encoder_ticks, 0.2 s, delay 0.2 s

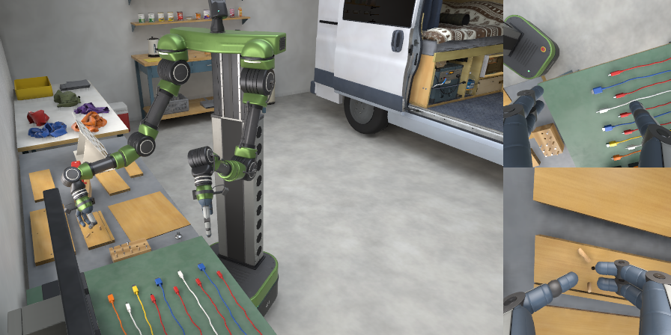R joints 19 29 59 40 -91 84, 623 -334 54, 1 0 -100, -24 -97 0, 22, tips 0 -20 128, 12 19 129, -12 20 129. L joints 0 16 109 -23 -92 -154, 576 272 238, -3 4 -100, 82 57 -1, 125, tips 0 72 145, 12 -70 147, -12 -71 146. Torso joints 661. Base. Camera 1589 999 1045, -79 -43 -43, -47 88 -1
2266,2373,2718,2504,1009,3002,22,0,-20,128,12,19,129,-12,20,129,2052,2235,3291,1784,999,293,125,0,72,145,12,-70,147,-12,-71,146,661,0,0,2048

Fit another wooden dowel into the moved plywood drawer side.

2264,2389,2657,2500,1041,2978,18,0,-18,130,12,18,131,-12,17,131,2052,2236,3291,1784,999,293,125,0,72,145,12,-70,147,-12,-71,146,661,0,0,2048
